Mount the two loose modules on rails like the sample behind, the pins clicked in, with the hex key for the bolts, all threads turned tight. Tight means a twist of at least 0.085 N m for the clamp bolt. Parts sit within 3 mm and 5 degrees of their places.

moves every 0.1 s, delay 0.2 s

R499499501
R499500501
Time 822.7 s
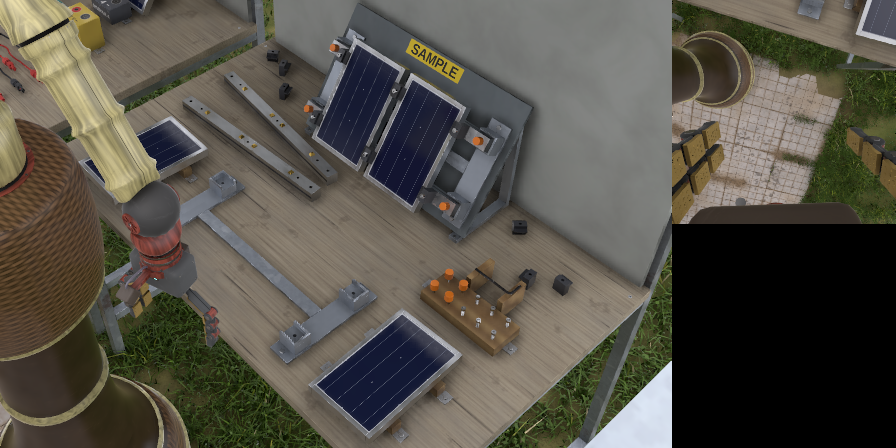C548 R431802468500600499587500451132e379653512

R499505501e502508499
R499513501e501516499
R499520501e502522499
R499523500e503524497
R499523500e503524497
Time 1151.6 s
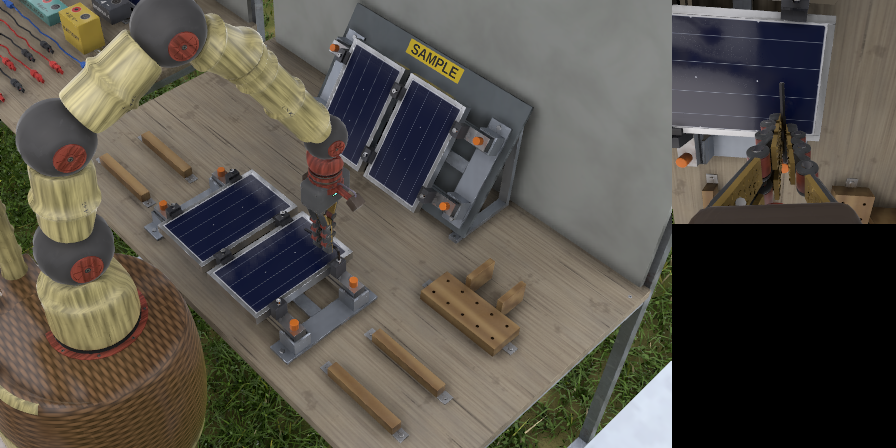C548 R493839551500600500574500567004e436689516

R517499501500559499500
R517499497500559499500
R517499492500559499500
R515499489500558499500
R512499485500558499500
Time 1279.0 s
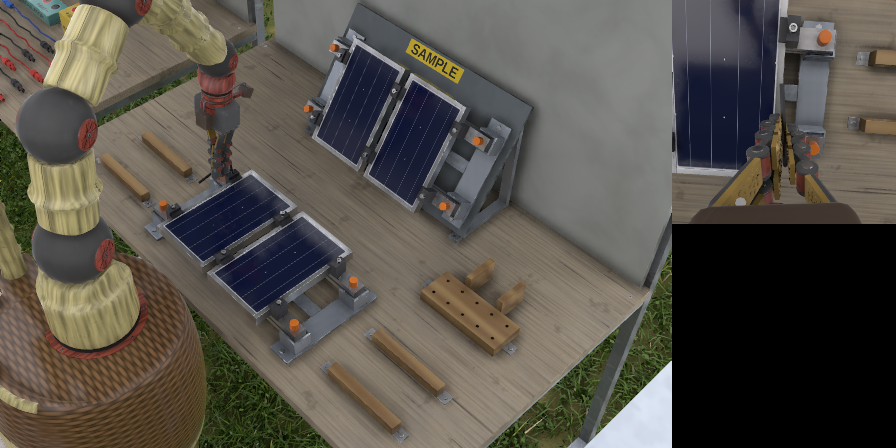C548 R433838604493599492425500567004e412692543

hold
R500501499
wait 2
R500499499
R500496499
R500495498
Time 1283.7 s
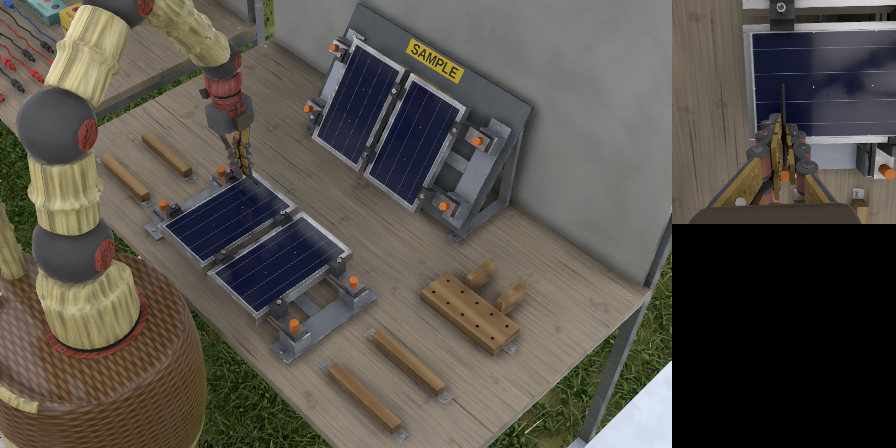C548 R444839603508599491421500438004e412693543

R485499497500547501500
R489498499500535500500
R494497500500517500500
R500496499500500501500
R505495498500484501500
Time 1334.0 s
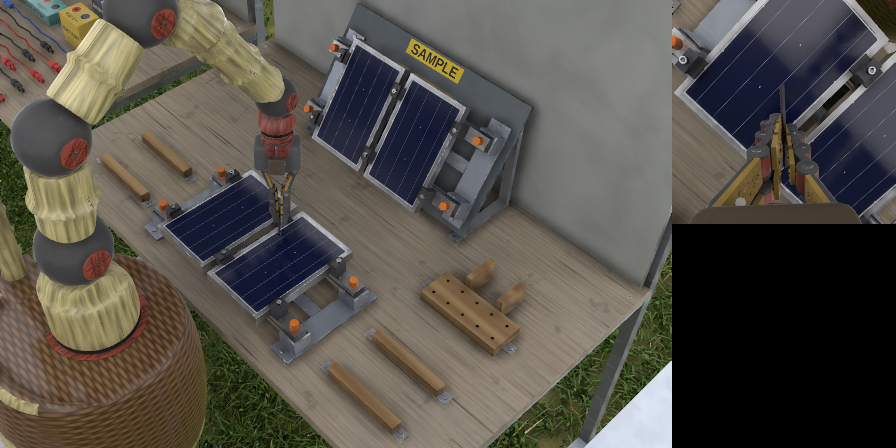C548 R470837568501599485401499490004e424689527

R513498511501442499500
R509498513501442500500
R507499514500444500500
R504499515500447500500
R500498515501449500500
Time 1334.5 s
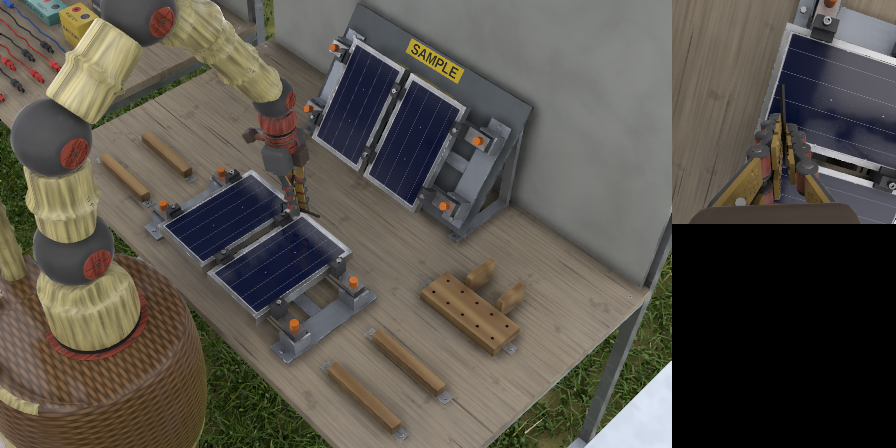C548 R477837574514599495463500407004e424688527

R497498513501451500500
R494498511500452500500
R492498511500453500500
R490498509501453501500
R488498507501453501500
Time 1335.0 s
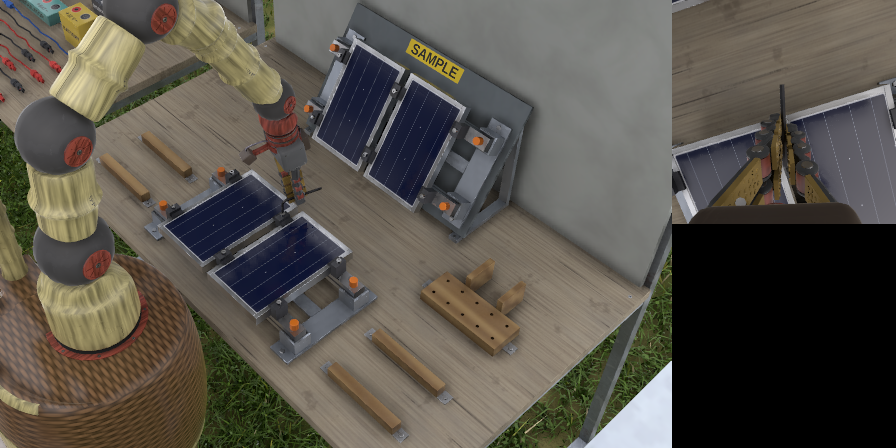C548 R477837581514599507547500411004e425687527

R487498505501453500500
R486498503500452500500
R485499501500451500500
R484499498501449501500
R484498494501447501500
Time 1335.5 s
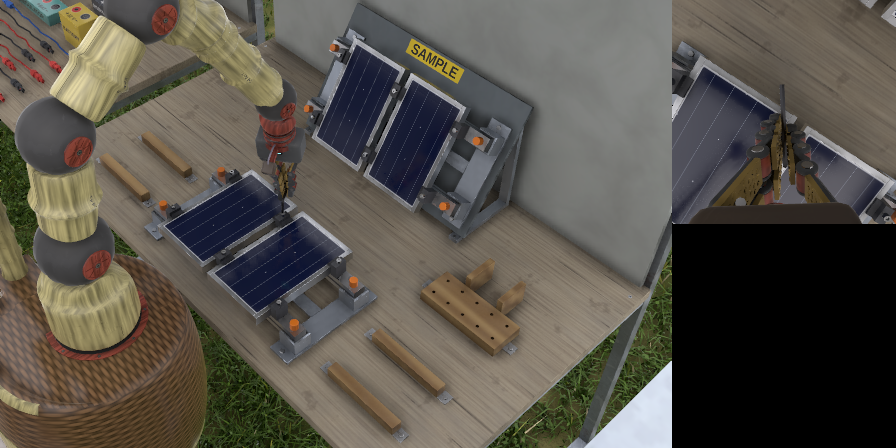C548 R470837586502599515599500489004e425687527

R485498490500444500500
R486498488500442500500
R489499485500442500500
R492500483501442500500
R496500484501451501500
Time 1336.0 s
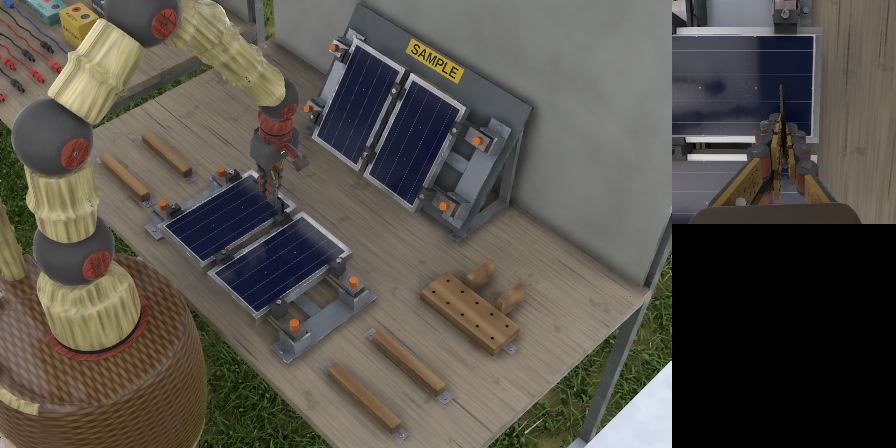C548 R462837583489599509562500578004e425689526

R499500488500465500500
R500501493500481500500
R499501497500495500500
R499501499500503500500
R500501500500505500500
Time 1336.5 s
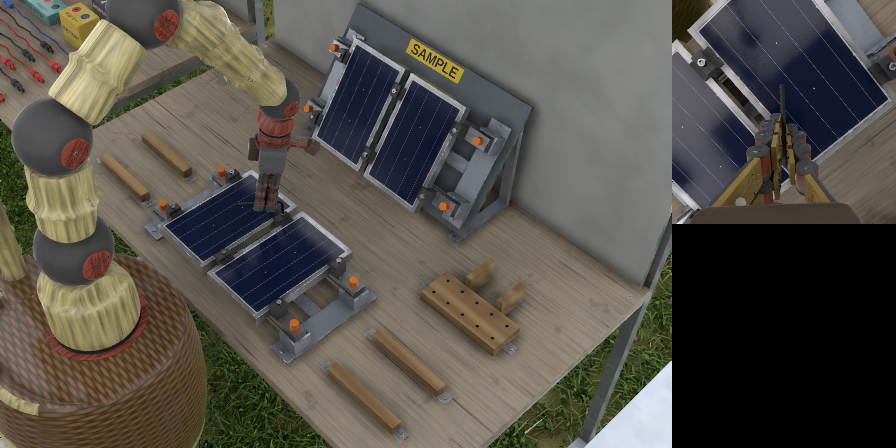C548 R460838577485599499491500600004e425690527

hold
hold
hold
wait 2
R500499498
hold
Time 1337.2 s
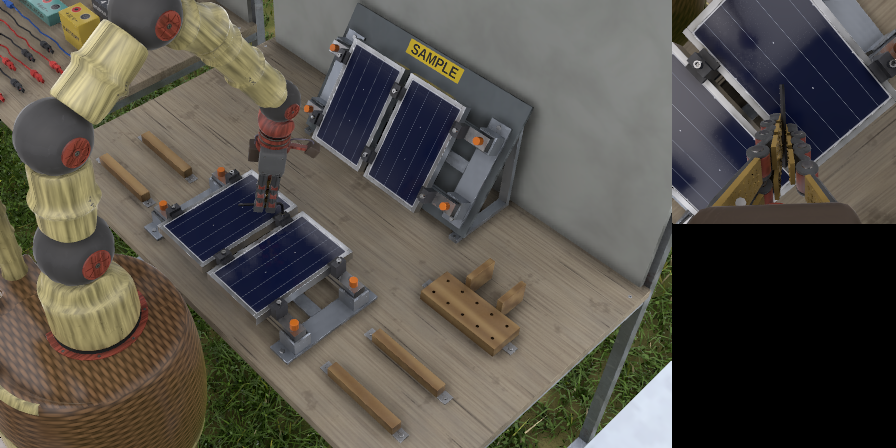C548 R460839577485599499495500600004e426690528

R499499498500501500500
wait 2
R500499503500514500500
R501499507500531500500
R504499511500545500500
R507499513500553500500
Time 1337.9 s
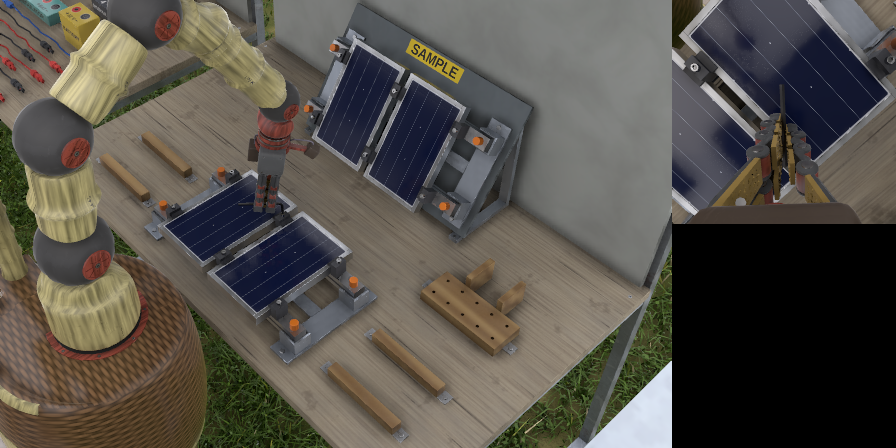C548 R460839578485599501504500600004e426690527

R511499513500557500500
R514499510500558500500
R516499506500557500500
R517499503500555499500
R517499499499551499500
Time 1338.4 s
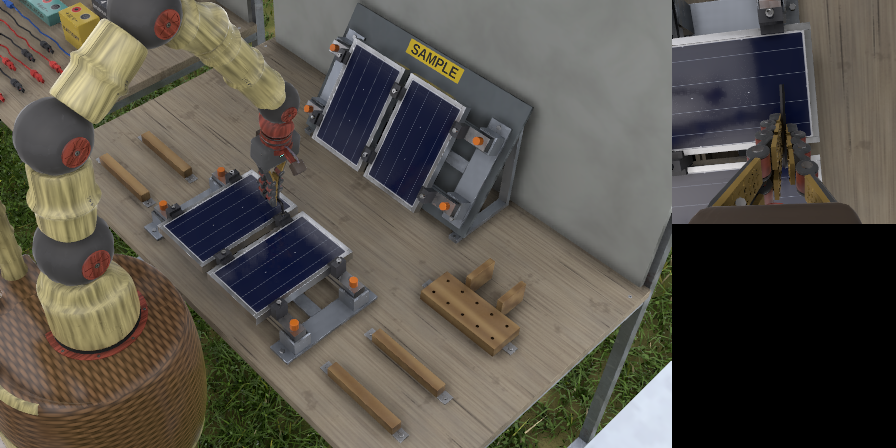C548 R464839585491599512584501554004e426690527

R516499495499548499500
R514499493500547499500
R512499490500546499500
R511499489499545500500
R509499487499545500500
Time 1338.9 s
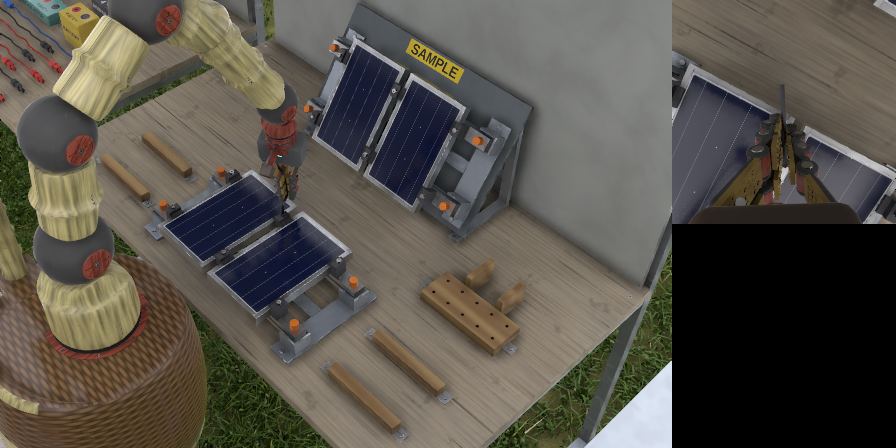C548 R473839586505599514593500462004e426688528

R507499485499545500500
R505499484499545500500
R503499483499547500500
R500499481499550500500
R497499481499552500500
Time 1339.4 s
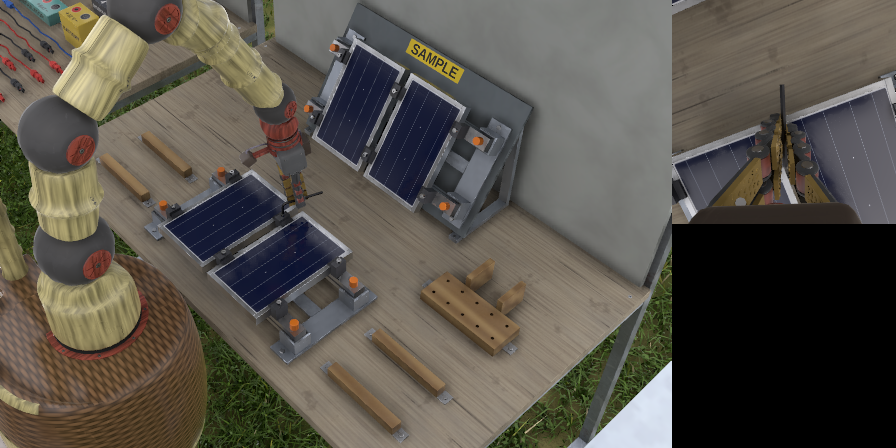C548 R478839580514599506533501406004e426688528

R494499481498554501500
R490499482498556501500
R487499484499557500500
R484499487499558500500
R483499490499558501500
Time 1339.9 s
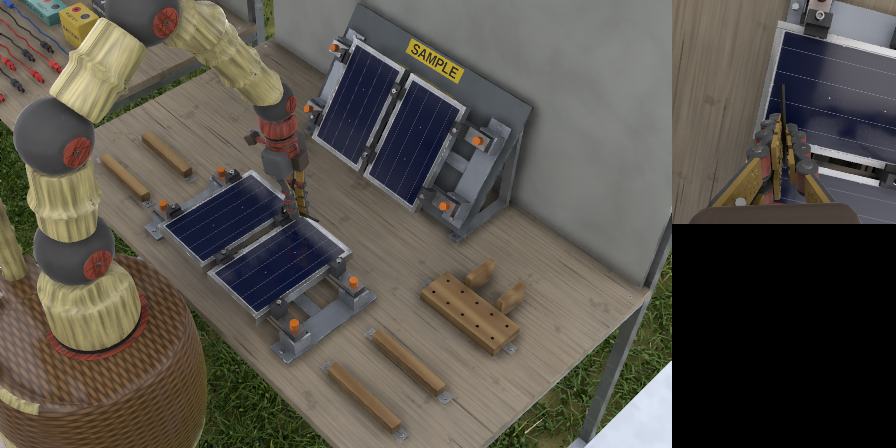C548 R476839572512599491439500421004e425689528

R482499495499558501500
R482499498499558501500
R484499501499549500500
R489499502499537500500
R494498500500519501500
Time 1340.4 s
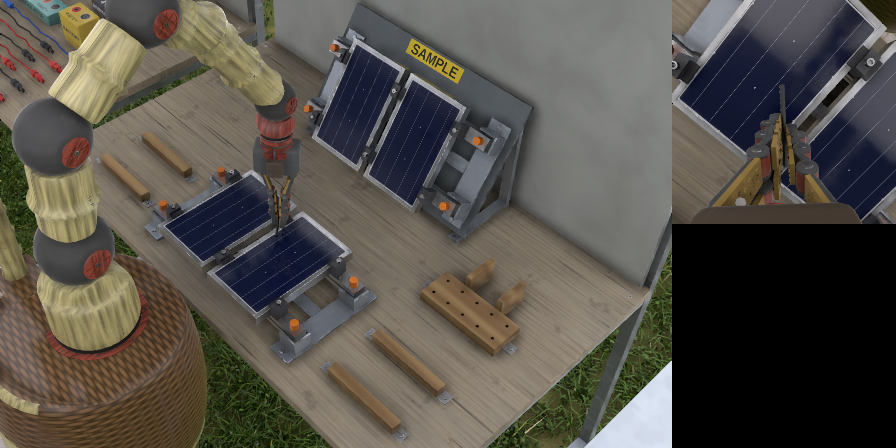C548 R467839569498599486402500518004e425690528

R499496498500501501500
R504495495500484501500
R508494494500470500500
R512495494500457500500
R517496498500447500500
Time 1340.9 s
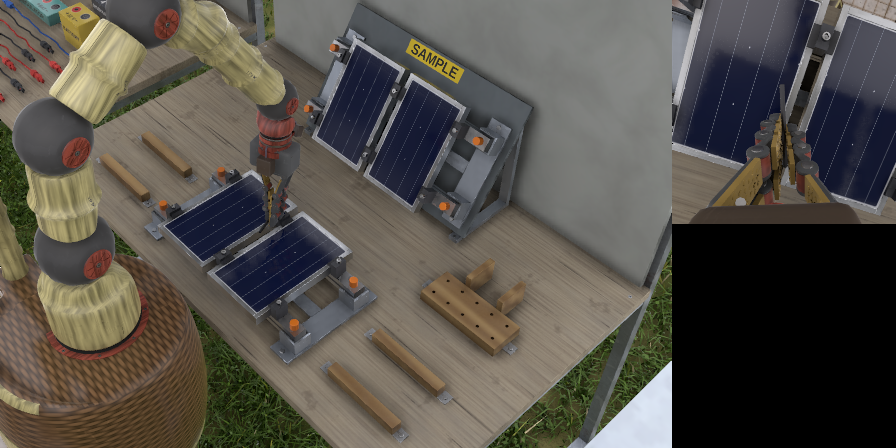C548 R465838569494599487408500540004e425690527

R519497502500443500500
R518498505501442500500
R515498508501442500500
R513498510501442500500
R510498513501443500500
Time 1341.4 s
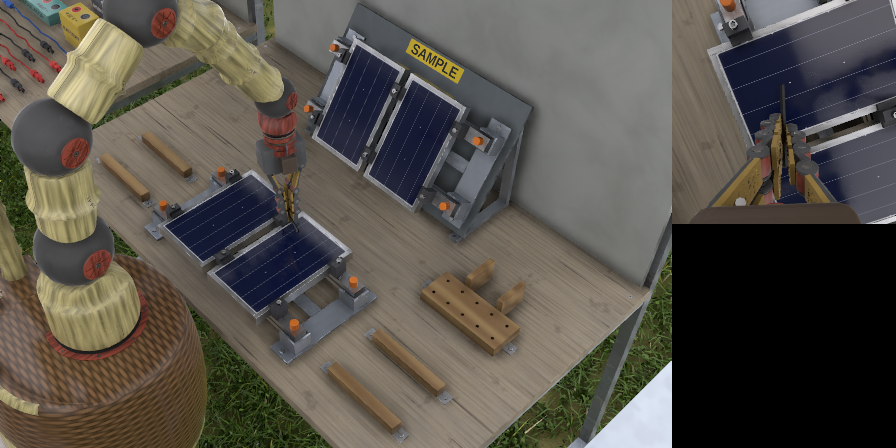C548 R474837569507599487414499448004e424689527

R507499515501444500500
R503498515501446500500
R499498514501449500500
R497498513500451500500
R494498512500453500500
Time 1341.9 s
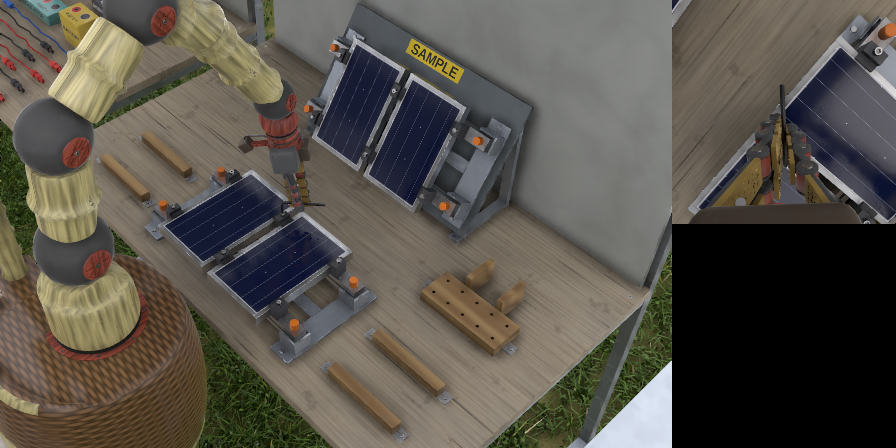C548 R478837577515599500503500400004e424688527

R492498511501453500500
R490499509501453500500
R489499507501453500500
R487498505500453501500
R486498503500452501500
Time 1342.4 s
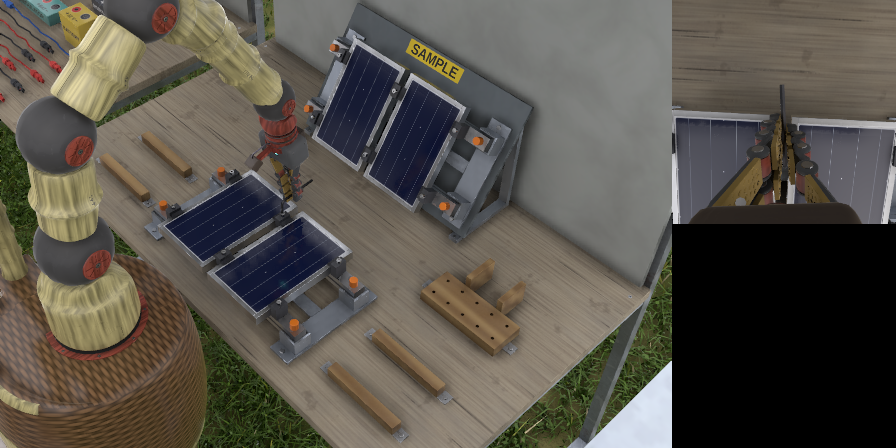C548 R475837584509599512580500440004e425687527

R485498501501451500500
R484499497501449500500
R483498494500446500500
R484498490500444501500
R486498488501442501500
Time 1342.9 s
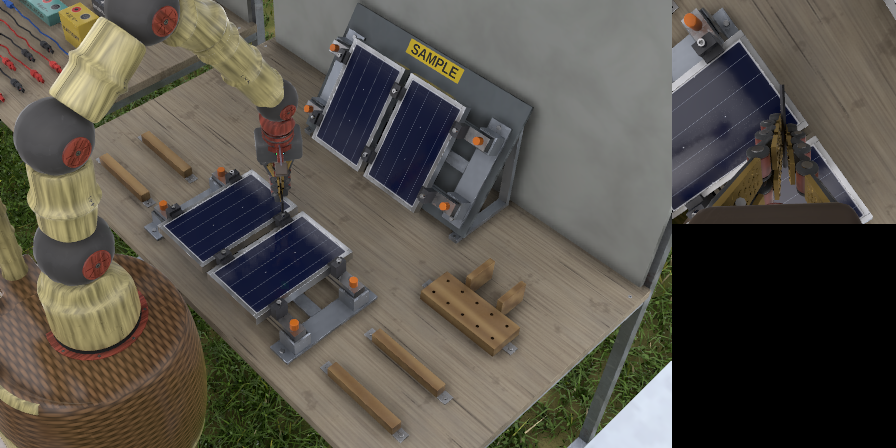C548 R467837586497599514597500526004e425688526

R490499485501442500500
R492500482500442500500
R495500484500451500500
R499501488500465500500
R500501493500481500500
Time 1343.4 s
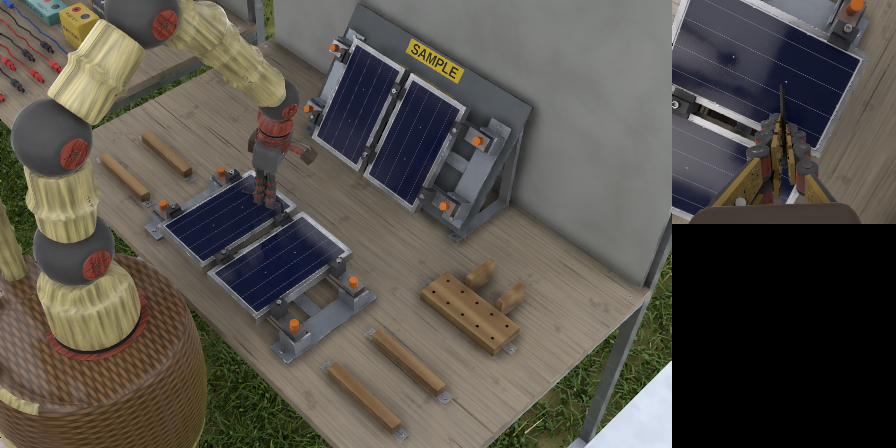C548 R460837579486599503523500597004e425689526

R500501497500495500500
R500501500500503500500
R500502500500505500500
R500502500
R500502499501502501500
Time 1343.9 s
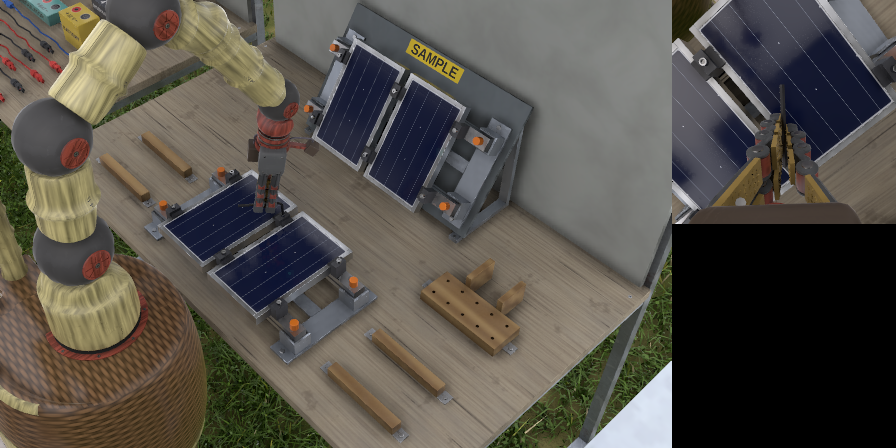C548 R460838577486599498492500600004e425690527

hold
hold
R500498498
R500494498500499500500
R500490495500489500500
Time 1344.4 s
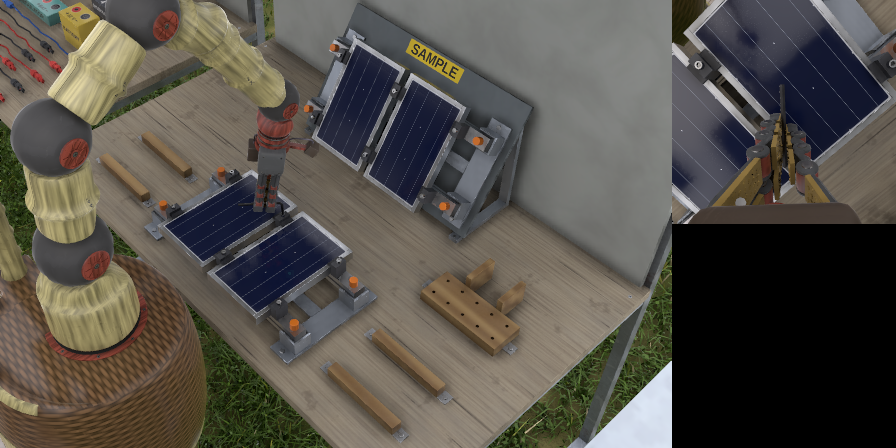C548 R460838577485599500495500600004e425690527

R500489492500478500500
R501491490500474500500
R502493491500475500500
R502496494500484500500
hold
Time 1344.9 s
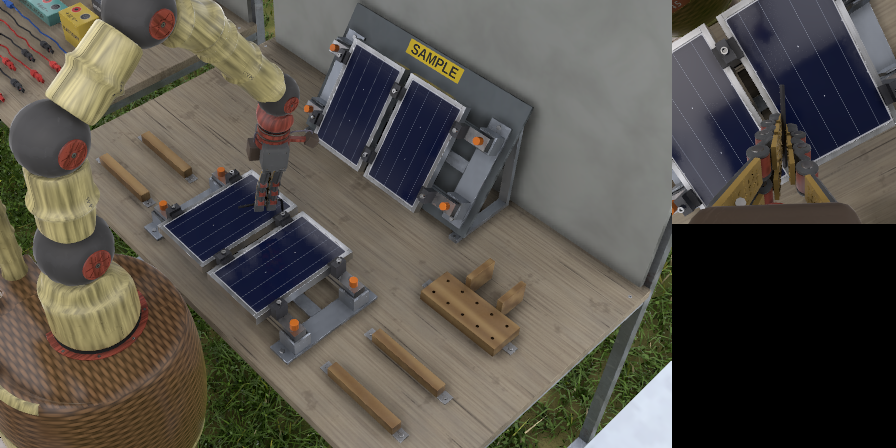C548 R460835575486599496469500595004e424688526

hold
hold
R499502499
R499507499
R500508498
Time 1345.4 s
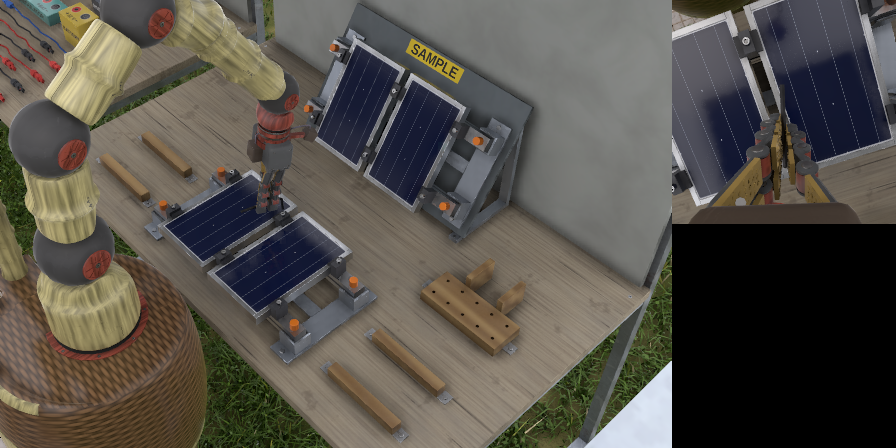C548 R461834573487599493456500590004e424688526

R500506498
R500504498
R499502498
R500501499
hold
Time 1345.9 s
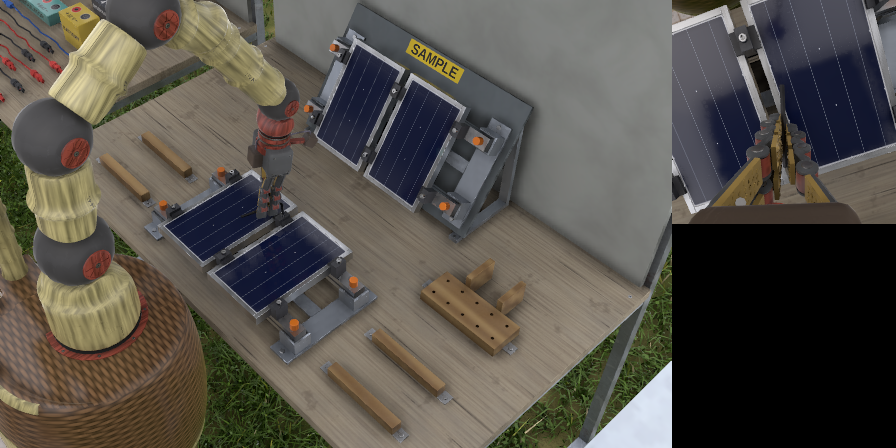C548 R461838573487599493456500590004e425690527

R499500499500499501500
hold
R500500498
hold
hold
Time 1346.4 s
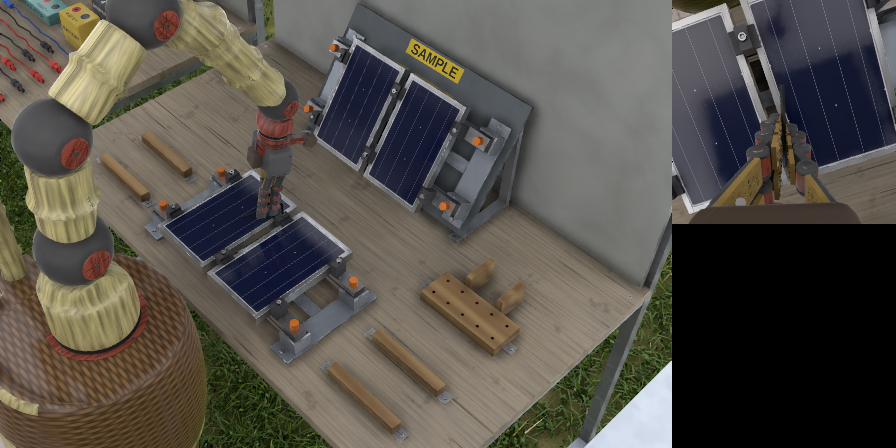C548 R461839574487599494455500589004e425690528

R499498498
R499497499500502500500
R499496501500510500500
R498496504500519500500
R498498505500522500500
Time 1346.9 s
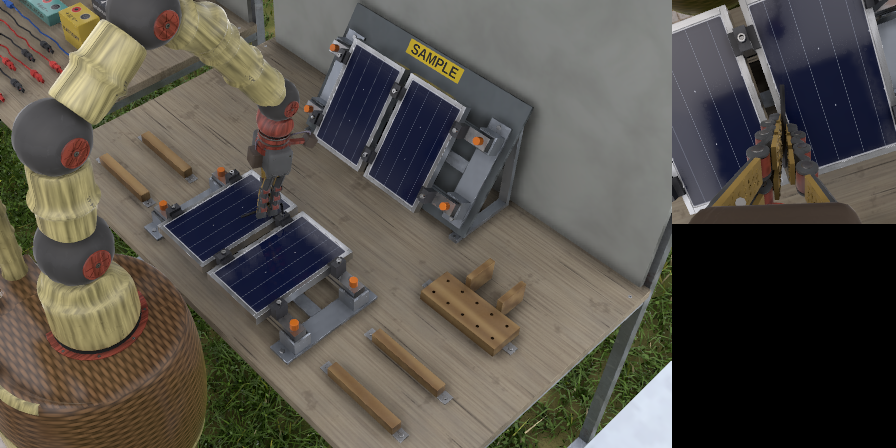C548 R461838574487599494456500590004e425690527

R499499505500521500500
R499500504500515500500
R500501502500508500500
R500501500501505500500
R500501499501504500500
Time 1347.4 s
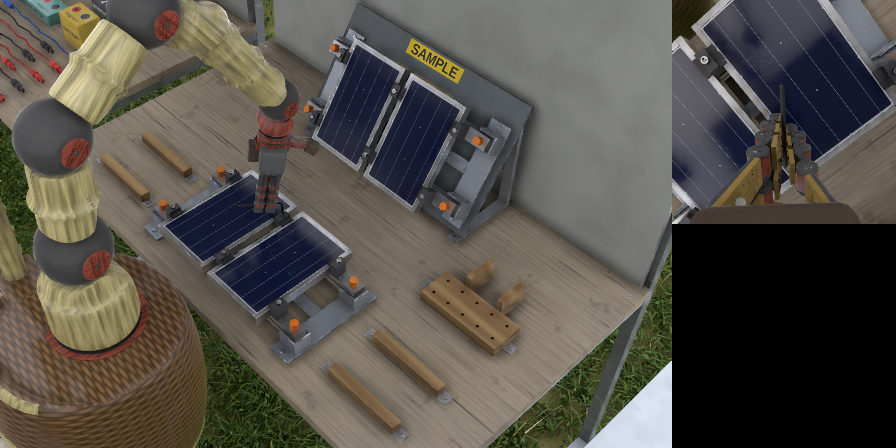C548 R460838577485599498489500599004e425690527

R500500499500502500500
hold
hold
R500499503500514500500
R501499507500529500500
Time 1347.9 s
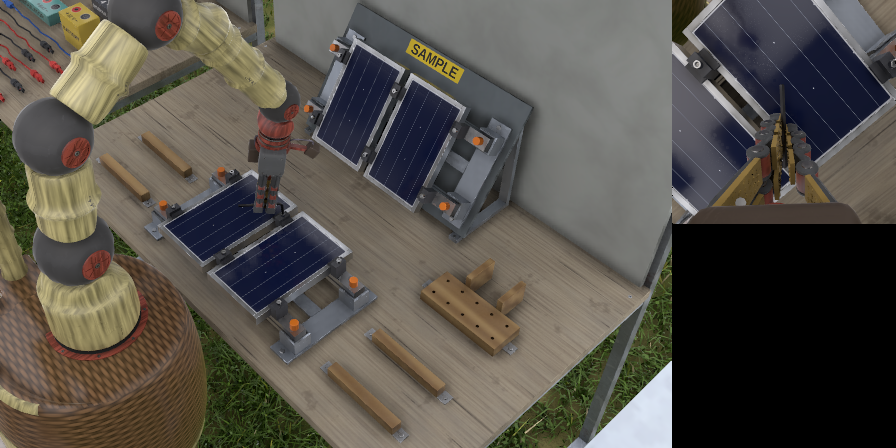C548 R460839577485599499495500600004e426691528

R503499511500542500500
R506499513500551500500
R510499512500555500500
R513499510500556499500
R516499507500556499500
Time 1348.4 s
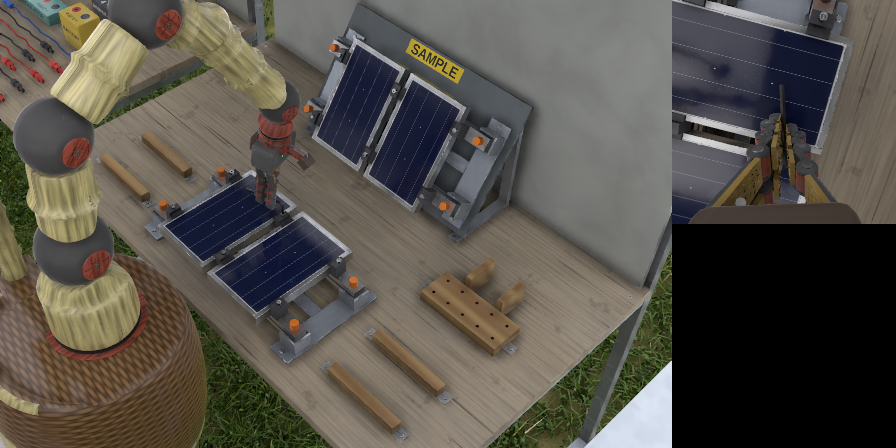C548 R462839583488599508560501580004e426690528

R517499503500555499500
R517499499500553499500
R516499496500550499500
R514499493500547500500
R513499491499545500500
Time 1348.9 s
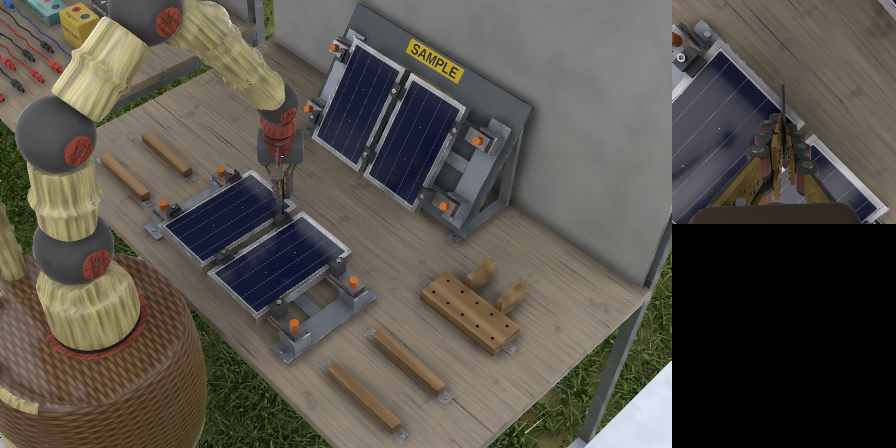C548 R469839587500599515600500500004e426689528

R512499489499545500500
R509499487499545499500
R508499486499544499500
R505499484499545500500
R503499483499547500500
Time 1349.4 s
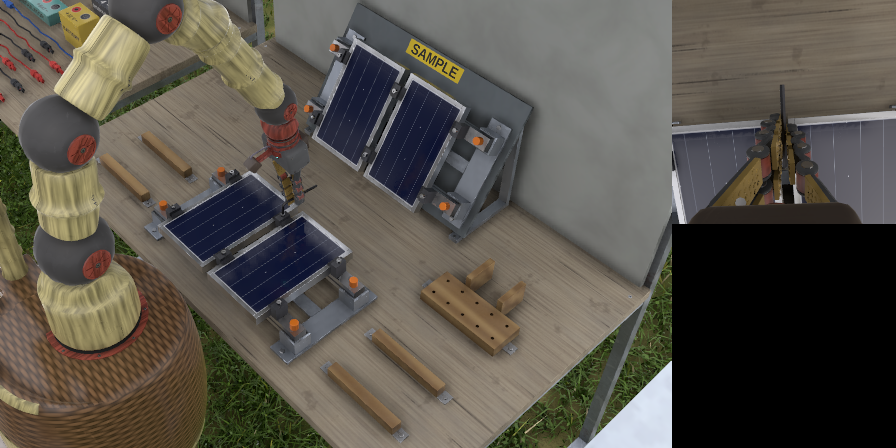C548 R477839583512599510558501419004e426688528

R501499482499549500500
R498499481499551501500
R494499481499553501500
R491499482499554500500
R488498484499555500500
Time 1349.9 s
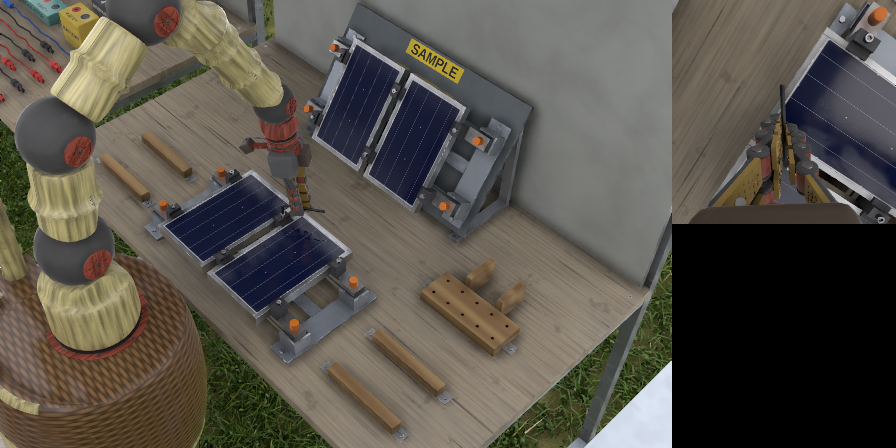C548 R478839574514599497471501404004e425689528

R485499487499556501500
R484499490499554501500
R485499494499548501500
R486499496499542501500
R488499498500535501500
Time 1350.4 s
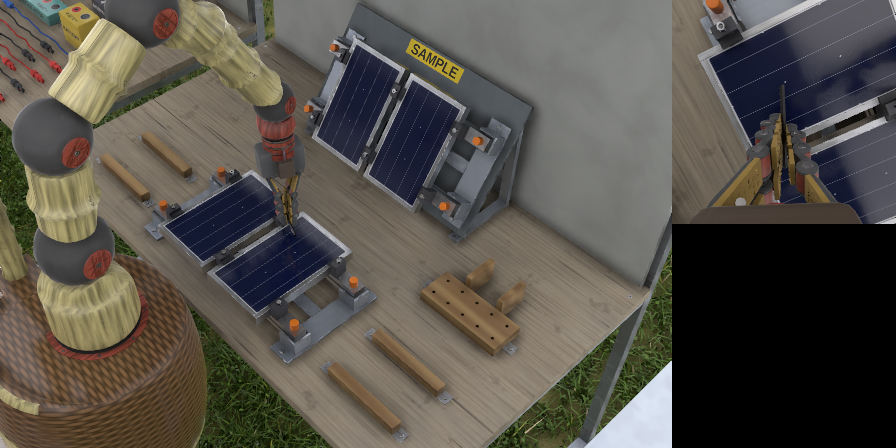C548 R471839568505599486403501474004e425690528

R490499499500528501500
R492499499500521500500
R494499499500514500500
R496499499500507501500
R498499498
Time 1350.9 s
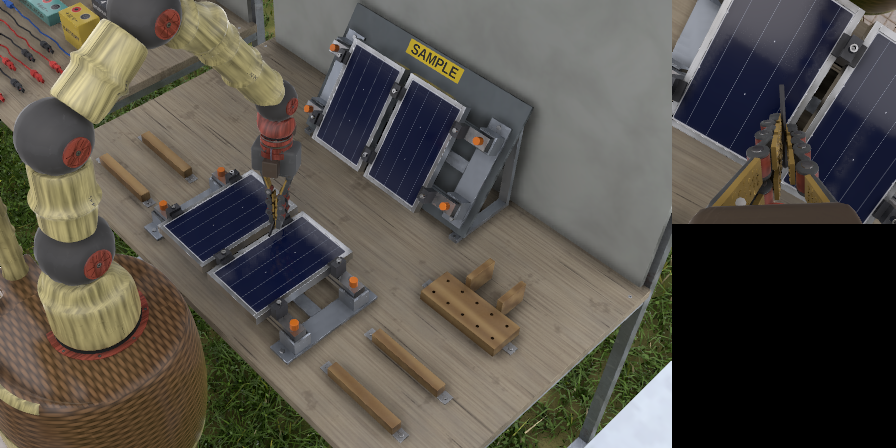C548 R467839569497599486403500524004e425690528

hold
hold
R501498497500494500500
R503497497500489500500
R503494497500490500500
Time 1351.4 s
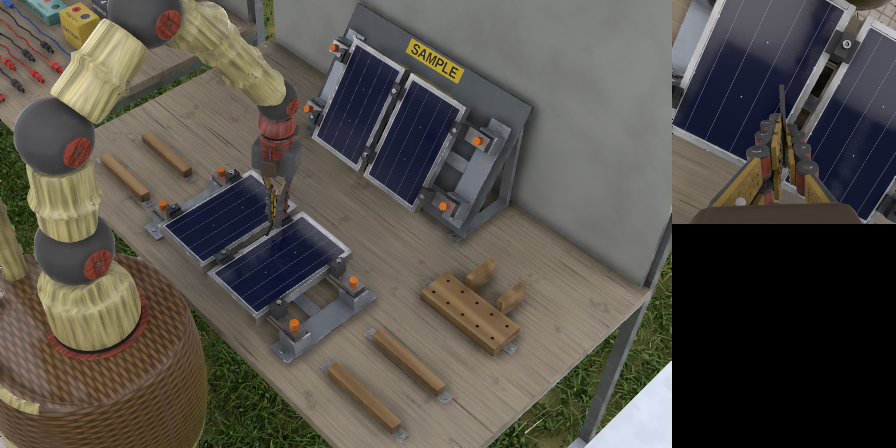C548 R466839569496599486404500529004e425690528

R502491497501494500500
R501488498502498500500
R501485499504501499500
R503479499509503499500
R508474497514506499500
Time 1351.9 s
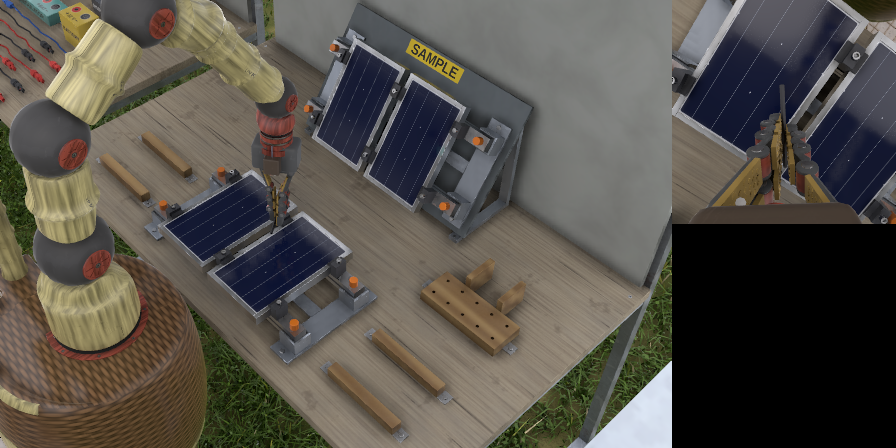C548 R467836568498599487402500518004e424689526

R523480489517514502500
R538490481518523506500
R549498477518528509500
R552500476517529511500
R550499476517529511500
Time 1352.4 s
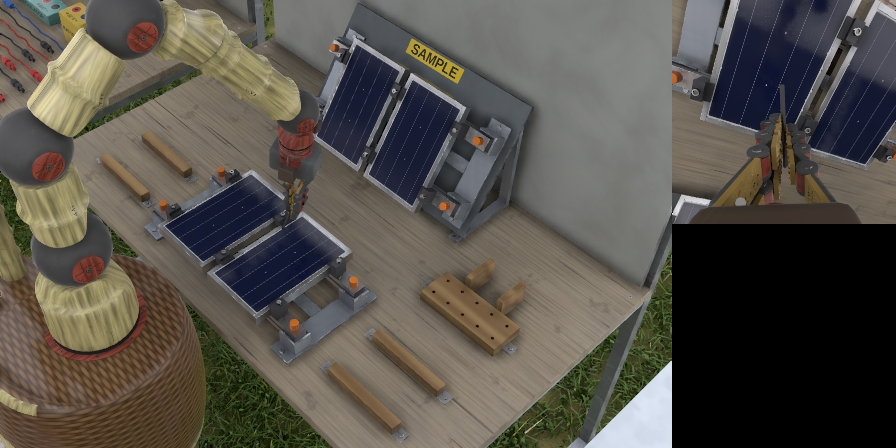C548 R479827563493598516410487542004e423683512

R548499475517529512500
R548498475517528512500
R549498476517527512500
R549499477518527511500
R549499477519527510500
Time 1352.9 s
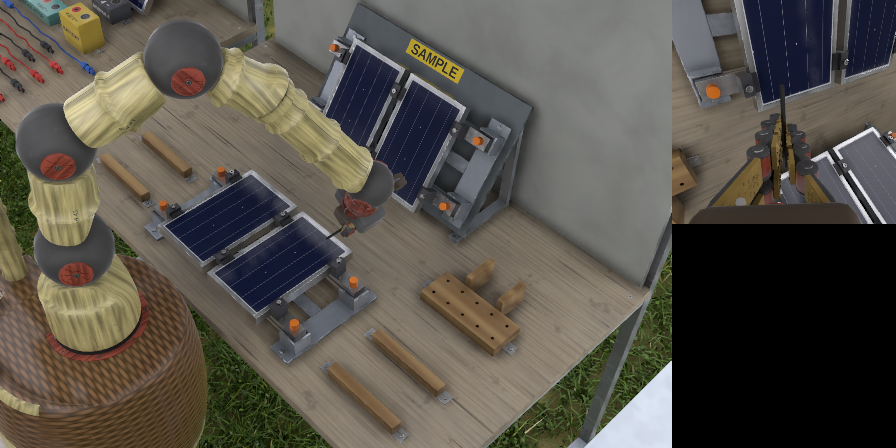C548 R507828550489585552449451571004e443691500

R548499477519526509500
R548498477520526508500
R548498478520526506500
R549499478521526504500
R549501478521526502500
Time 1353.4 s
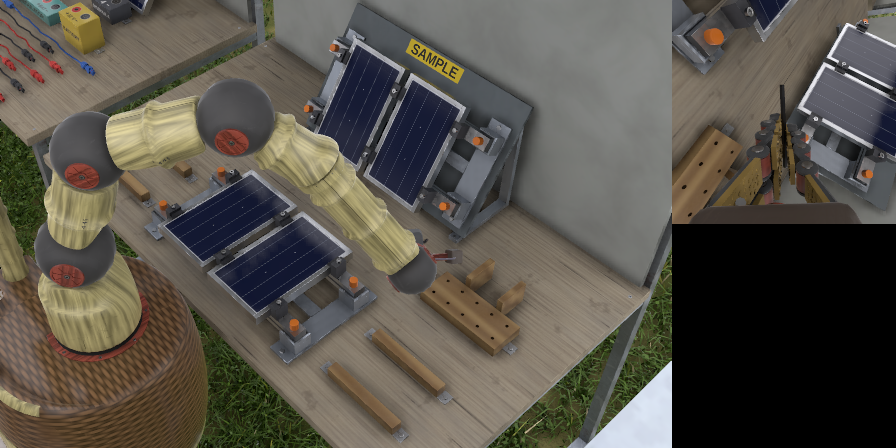C548 R535828537508560580495420560004e461705486

R549506479521527499500
R548515483520528496500
R543527487518527493500
R532542497512520494500
R520552506506511497500
